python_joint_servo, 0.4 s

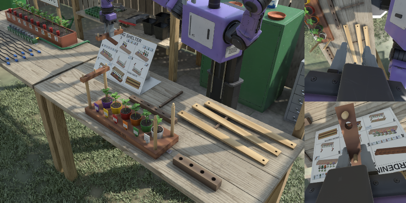R joints 133 56 56 94 -30 -113 61, 513 -326 306, -1 0 -100, 13 -99 0, 25. L joints 155 31 82 90 29 -149 29, 311 98 563, 0 0 -100, -98 17 0, 36. Torso joints 814. Base. Camera 1228 1160 1008, -45 -67 -58, -83 56 -1
right.servo_j([2.325, 0.985, 0.979, 1.641, -0.526, -1.974, 1.065])
right.gripper.move(0.025)
left.servo_j([2.704, 0.540, 1.429, 1.579, 0.511, -2.604, 0.512])
left.gripper.move(0.036)
torso.move(0.814)
base.move(0.000, 0.000, 0.000)

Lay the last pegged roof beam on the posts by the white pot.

right.servo_j([2.324, 0.979, 0.981, 1.640, -0.523, -1.974, 1.061])
right.gripper.move(0.017)
left.servo_j([2.711, 0.544, 1.423, 1.582, 0.518, -2.606, 0.518])
base.move(-0.001, 0.000, 0.187)
